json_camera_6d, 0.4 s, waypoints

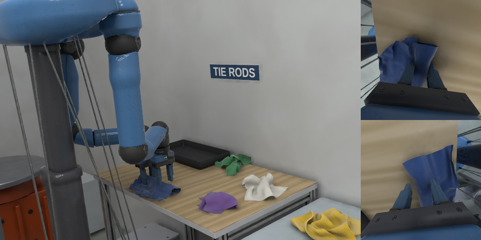R -67 258 1800, 9 97 22, -79 21 -57, 48. L -145 276 1913, 10 97 21, 79 -21 58, 34. Base. Camera 1544, -9 -97 -22
{"right": {"position": [-0.067, 0.258, 1.800], "rotation": [0.601, 0.119, -0.790, -0.793, 0.205, -0.573], "gripper": 0.048}, "left": {"position": [-0.145, 0.276, 1.913], "rotation": [-0.604, -0.114, 0.789, 0.791, -0.205, 0.576], "gripper": 0.034}, "base": [0.000, 0.000, 0.000]}

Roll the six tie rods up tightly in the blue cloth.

{"right": {"position": [-0.067, 0.274, 1.803], "rotation": [0.601, 0.119, -0.790, -0.793, 0.205, -0.573], "gripper": 0.048}, "left": {"position": [-0.145, 0.278, 1.914], "rotation": [-0.605, -0.115, 0.788, 0.790, -0.210, 0.576], "gripper": 0.030}, "base": [0.000, 0.000, 0.000]}
